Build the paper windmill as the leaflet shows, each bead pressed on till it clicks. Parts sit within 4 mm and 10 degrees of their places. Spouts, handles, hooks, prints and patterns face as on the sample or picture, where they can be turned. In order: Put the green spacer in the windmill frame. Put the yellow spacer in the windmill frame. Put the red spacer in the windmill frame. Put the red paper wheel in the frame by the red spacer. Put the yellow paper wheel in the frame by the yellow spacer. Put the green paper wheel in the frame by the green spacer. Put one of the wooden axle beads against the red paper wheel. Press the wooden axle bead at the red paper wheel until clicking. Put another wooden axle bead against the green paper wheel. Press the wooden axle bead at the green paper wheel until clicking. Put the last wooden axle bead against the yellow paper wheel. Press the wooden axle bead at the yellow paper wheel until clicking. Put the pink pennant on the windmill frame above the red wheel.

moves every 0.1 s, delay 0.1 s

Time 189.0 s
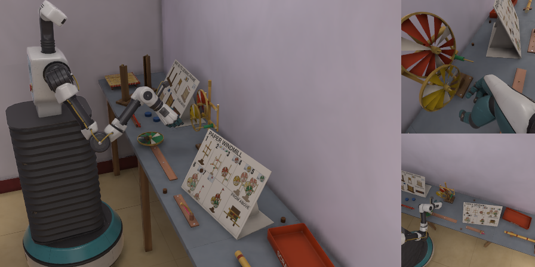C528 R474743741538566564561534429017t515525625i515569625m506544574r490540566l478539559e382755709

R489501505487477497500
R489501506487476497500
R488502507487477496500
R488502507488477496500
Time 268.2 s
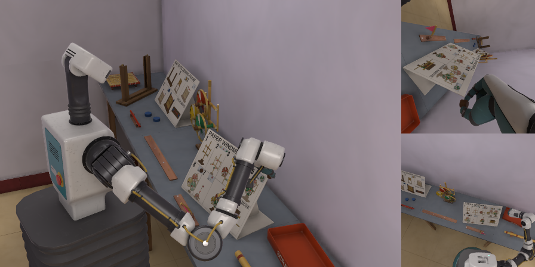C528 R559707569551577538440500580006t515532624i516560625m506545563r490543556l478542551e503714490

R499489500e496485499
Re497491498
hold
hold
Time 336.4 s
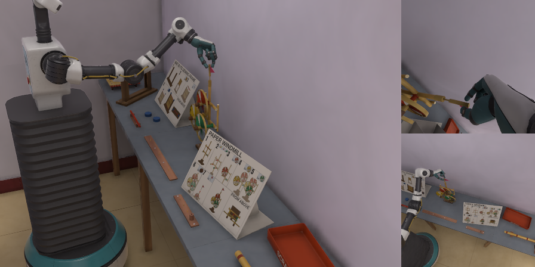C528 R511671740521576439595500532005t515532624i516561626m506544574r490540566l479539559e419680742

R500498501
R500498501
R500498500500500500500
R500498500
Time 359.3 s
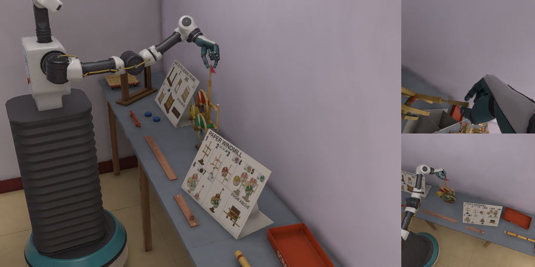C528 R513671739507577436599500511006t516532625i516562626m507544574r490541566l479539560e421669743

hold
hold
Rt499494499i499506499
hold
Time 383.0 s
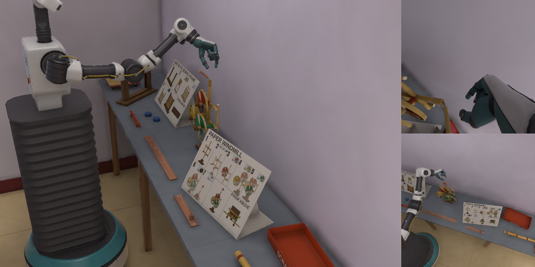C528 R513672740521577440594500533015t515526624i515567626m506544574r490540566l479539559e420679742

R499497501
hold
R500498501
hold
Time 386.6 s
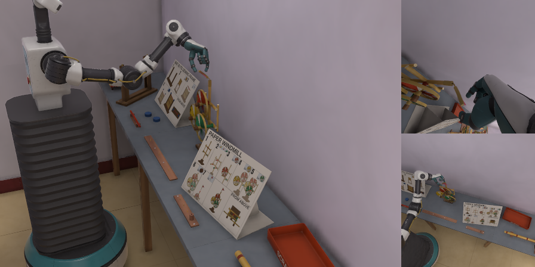C528 R501674734510577437599500516020t515522624i515571626m506544574r490540566l479539559e417688742

R500501502
R504504503
R507507504
R508507504
R507507504
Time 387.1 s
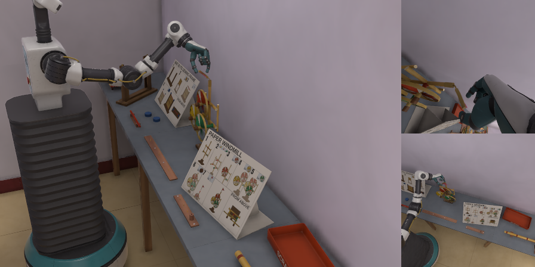C528 R503676735510577436599500515020t515522624i515571626m506544574r490540566l479539559e417687742

R505505504
hold
hold
hold
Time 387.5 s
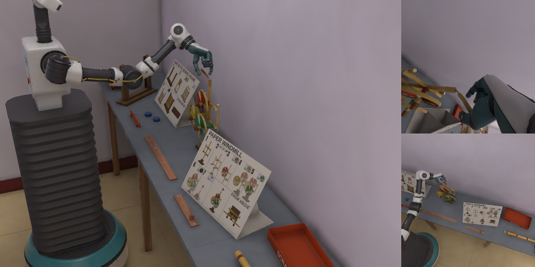C528 R505679736510577436599500515020t515522624i515571626m506544574r490540566l479539559e418687742

hold
hold
R499498501
hold
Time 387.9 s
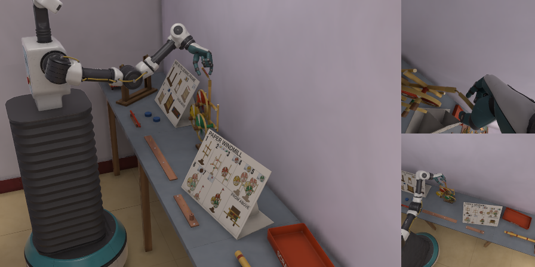C528 R505679736510577437599500516020t515522624i515571626m506544574r490540566l479539559e418687742

R500497501
hold
hold
R499497501
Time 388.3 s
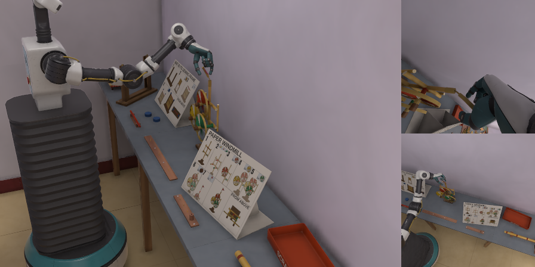C528 R506679736510577437599500516020t515522624i515571626m506544574r490540566l479539559e418686742

R499496501
R500496501
R500496501
R500495501
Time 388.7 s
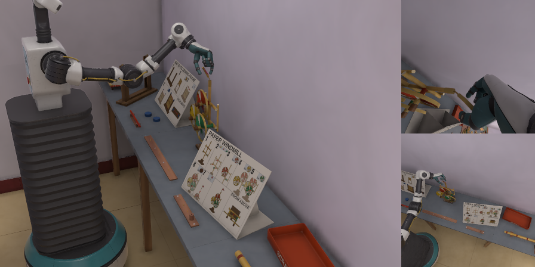C528 R506678736510577436599500516020t515522624i515571626m506544574r490540566l479539559e418686742

R500494501
R501495501
R501495502
R501495502
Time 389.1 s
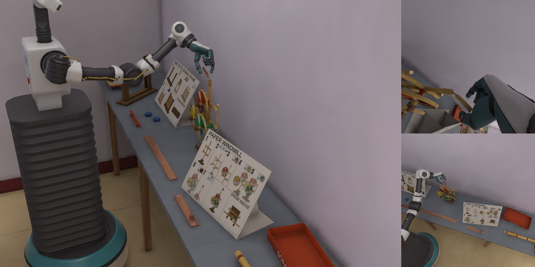C528 R507677737510577436599500516020t515522624i515571626m506544574r490540566l479539559e419684742

R501494502
R501495502
R501496501
R501496501
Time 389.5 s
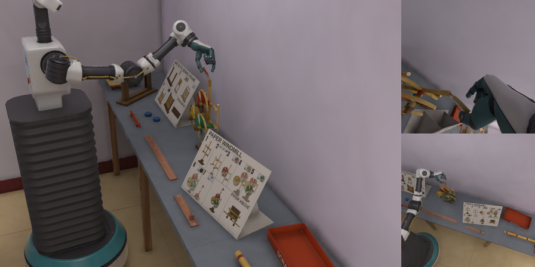C528 R508675737510577436599500516020t515522624i515571626m506544574r490540566l479539559e419681742

R501495502
R502495502
R502495502
R502496502
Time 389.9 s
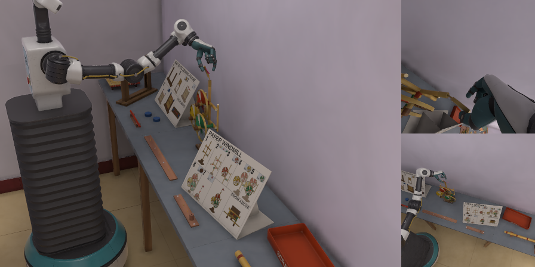C528 R510674738510577437599500516020t515522624i515571626m506544574r490540566l479539559e420679742

R501495502
R501496502
R502496502
R502496502
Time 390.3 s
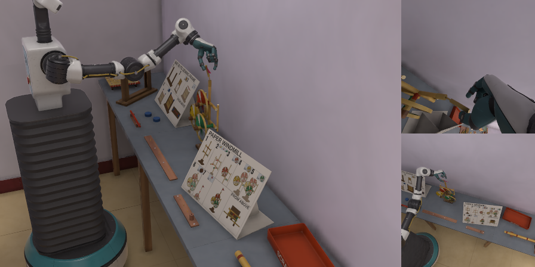C528 R511673738510577437599500516020t515522624i515571626m506544574r490540566l479539559e420677742

R502496501
R501496501
R501497501
R500497502
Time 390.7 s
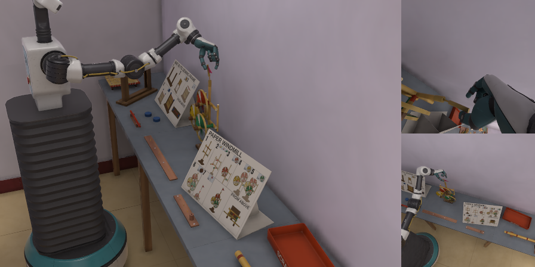C528 R512673739510577436599500515020t515522624i515571626m506544574r490540566l479539559e420674742

R500498501
R500497501
hold
R499497501
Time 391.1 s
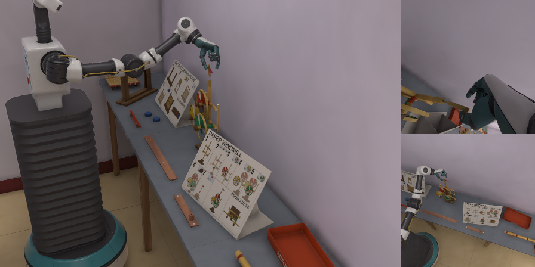C528 R513672739510577436599500516020t515522624i515571626m506544574r490540566l479539559e421673742

R499498501
R499498501
R499498501
hold
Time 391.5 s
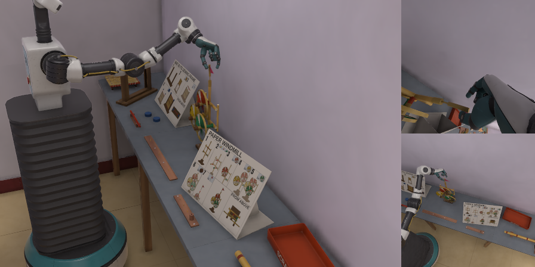C528 R514672739510577437599500516020t515522624i515571626m506544574r490540566l479539559e421672742

R499498501
R499498501
hold
R499498501
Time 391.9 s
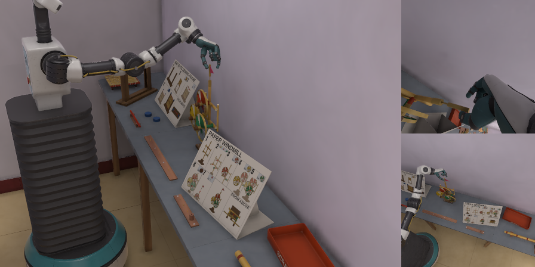C528 R514672739510577437599500516020t515522624i515571626m506544574r490540566l479539559e421671742

hold
hold
hold
R498497500
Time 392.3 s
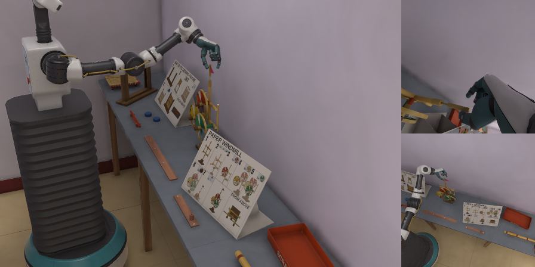C528 R514672739510577436599500516020t515522624i515571626m506544574r490540566l479539559e421671742

R497498500
R496498499
R495498499
R495498499
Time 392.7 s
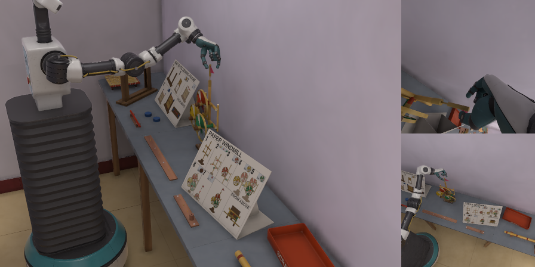C528 R514672739510577437599500516020t515522624i515571626m506544574r490540566l479539559e421672742

R495498500
R495499500
R496498500
R497498500
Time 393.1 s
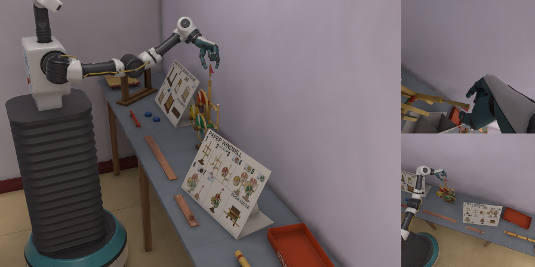C528 R513672739510577437599500516020t515522624i515571626m506544574r490540566l479539559e421673742

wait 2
R497498500
Rt500506500i500493500
R496498500
Rt500506500i500493500
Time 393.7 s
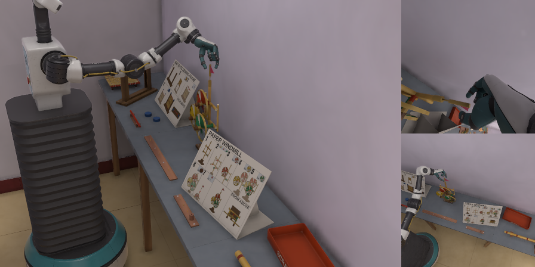C528 R512672739510577437599500516019t515523624i515570626m506544574r490540566l479539559e420674742

Rt500505500i500493500
Rt500504500i501493500
Rt500504500i501493500
Rt500505500
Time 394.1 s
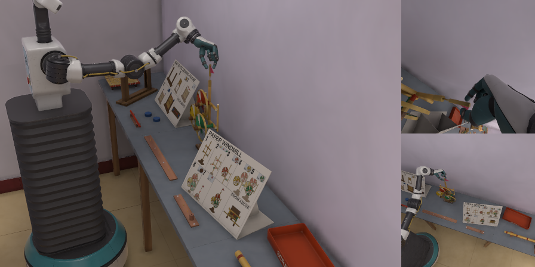C528 R512672739510577437599500516007t515530624i515561626m506544574r490540566l479539559e420674742

Rt500505500
Rt500505500
Rt500502499i500496499
Ri500495498m500500499r500500499l500500499
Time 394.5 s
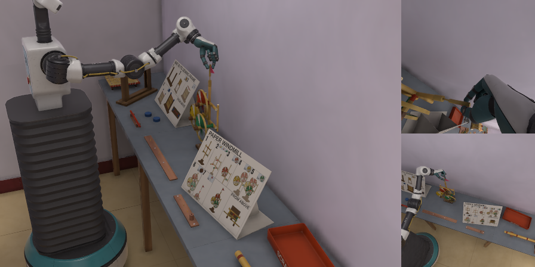C528 R512672739510577437599500516001t515535625i516557626m506544574r490540566l479539559e420674742

Rt500502499i501493498r500500498
Ri501495499m500500498l500500498
hold
hold
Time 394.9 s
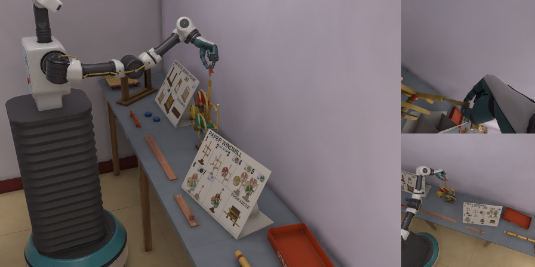C528 R512672739510577437599500516001t515534624i516555626m506544573r490540564l479539558e420674742

hold
R497497502
R496497503
R495496504
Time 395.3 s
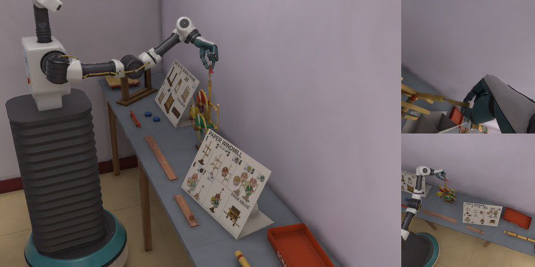C528 R512672739510577437599500516001t515534624i516555626m506544572r490540564l479539557e420674742

R495497504
hold
R498498501
hold
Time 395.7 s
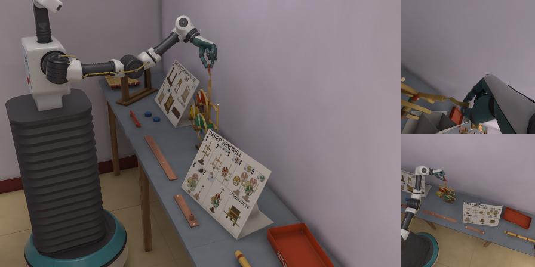C528 R511671740510577437599500516001t515534624i516555626m506544572r490540564l479539557e420674743

hold
R498498500500495500500
R498498499500491500500t501503499i500498499
R498498499500493500500t500501500i500499500
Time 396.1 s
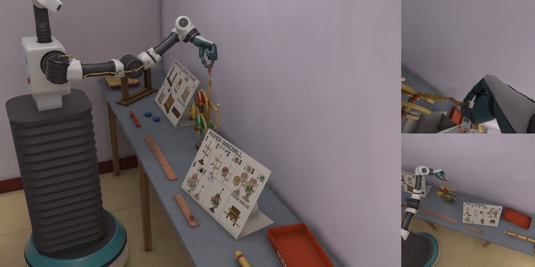C528 R511671740511577437598500518001t515534624i516555626m506544572r490540564l479539557e420675743

Rt500499500i500501500
Rt500496500i500503500
Rt500496500i500504500
hold
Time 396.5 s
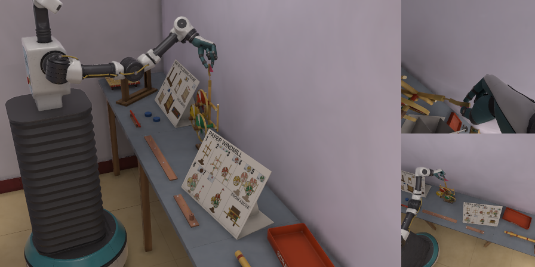C528 R511671739515577438597500524003t515532625i516556626m506544572r490540564l479539557e420677743

Rt500501500i499504500m500500501r500500501l500500501
Rt500503500m500500502r500500502
Rl500500502
R499499501
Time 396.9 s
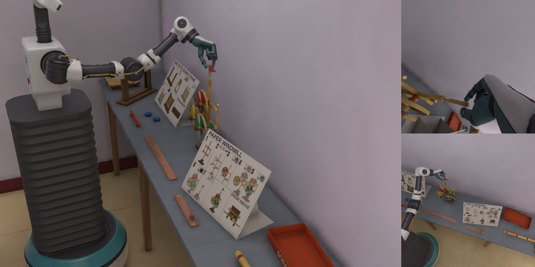C528 R511671740515577438597500524006t515531625i516560626m506544573r490540565l478539558e420677743

R500499501m500500501
hold
R500497500
R500498500
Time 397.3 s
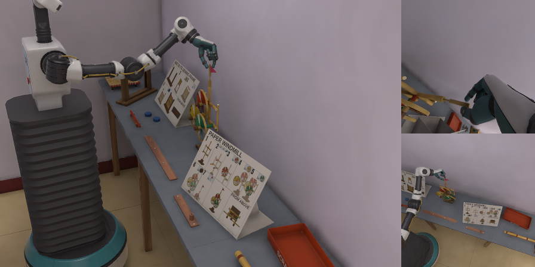C528 R512672740515577438597500524005t515533625i515561626m506544574r490540566l478539559e420677743

R500498500
hold
R499498501
R500498501
